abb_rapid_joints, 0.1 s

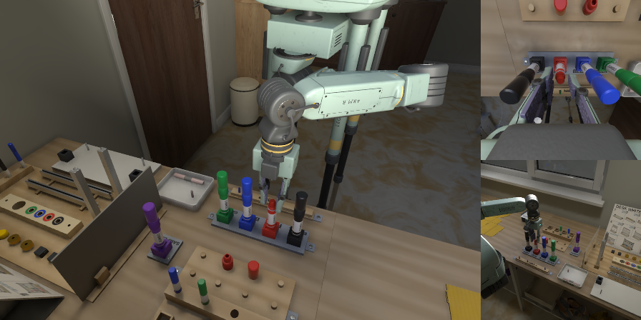R joints -84 105 76 119 70 94 131, 603 147 875, 0 -1 -100, 21 -98 1, 27. Torso joints 562. Base. Camera 1020 357 1355, -64 -46 -62, -57 82 -2
MoveAbsJ [-83.9,105.1,76.5,118.7,70.2,93.8,130.6], vmax, fine, tool0;
g_MoveTo 26.7;
Set_torso [562.3];
Set_base [0.0,0.0,0.0];

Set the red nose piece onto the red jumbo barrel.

MoveAbsJ [-83.5,106.0,75.0,117.3,68.7,95.0,131.0], vmax, fine, tool0;
